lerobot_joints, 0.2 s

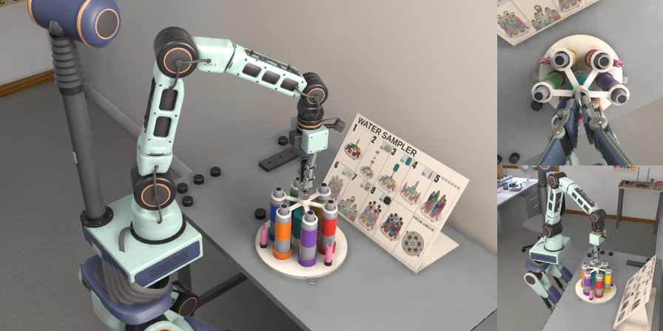R joints 25 8 -2 110 1 62 -13, 396 -181 244, 0 0 -100, -24 -97 0, 8. Torso joints 292. Base. Camera -561 -1100 1264, 51 62 -59, 77 -64 0
{"j1.pos": 24.9, "j2.pos": 7.8, "j3.pos": -1.8, "j4.pos": 110.3, "j5.pos": 0.6, "j6.pos": 61.7, "j7.pos": -13.1, "grip.pos": 6, "t1.pos": 292.4, "forward.pos": 0.0, "left.pos": 0.0, "turn_left.pos": 0.0}

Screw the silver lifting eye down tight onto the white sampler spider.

{"j1.pos": 23.8, "j2.pos": 7.8, "j3.pos": -3.0, "j4.pos": 110.4, "j5.pos": 0.7, "j6.pos": 61.7, "j7.pos": -0.2, "grip.pos": 0, "t1.pos": 292.4, "forward.pos": 0.0, "left.pos": -0.1, "turn_left.pos": 0.0}
